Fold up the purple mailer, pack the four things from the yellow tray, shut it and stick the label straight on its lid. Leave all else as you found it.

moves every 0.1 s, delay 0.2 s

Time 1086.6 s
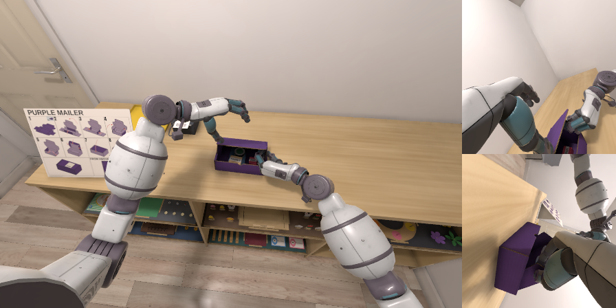C550 R537651378491526596401494492000t522551651i530569654m506571654e610644226 L505608377551586506426547452095t521500653i530385654m506385654e413641285 E506550

Rm500495498 L507496507493499499500
Ri499488495
hold
hold
Rt503508498i499492497m500497499 L503512504501501500500
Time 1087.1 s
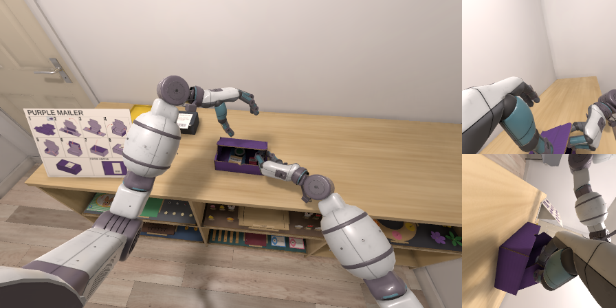C550 R537651378491526596401494492000t522551651i530569654m506570654e610644226 L510607381552585493427540444095t521500653i530385654m506385654e417638293 E506550

L505523507501502501500
L505529507499500499500
Rt504510496i500491496 L503526505497497496500
Rt504512495i500490496m500496498 L500523500493493493500
Rt504514495i500488496m500495498 L498516498491491492500
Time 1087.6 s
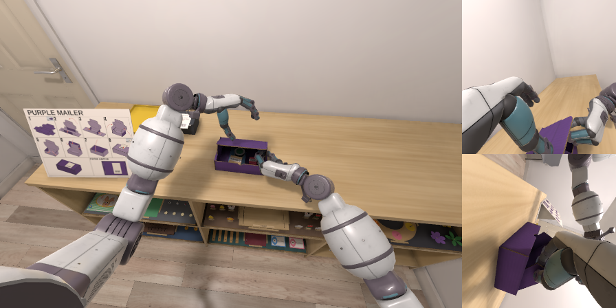C550 R537651378491527596401494492000t522551652i529569654m506571654e610644226 L511617383554584492428541444095t521500653i530385654m506385654e419641289 E506550

L499508497494493495500
Rt503508498i500492497m500497499 L500503499498497498500
hold
L500501500t501501500
Rt502507498i500494498m500498499
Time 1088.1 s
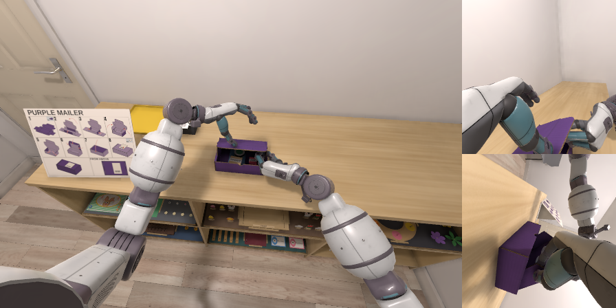C550 R537651378491527596401494492000t522551652i530569654m505570654e610644226 L511621383561578490437541434094t521499653i530385654m506385654e421644283 E506550

Rt501502499i500498499m500499499
Rt500499500i500501500m500501500
hold
Rt500499500i500501500m500501500
Rt500499500i500501500m500501500
Rt500497500i500503500m500503500 Lt499502499
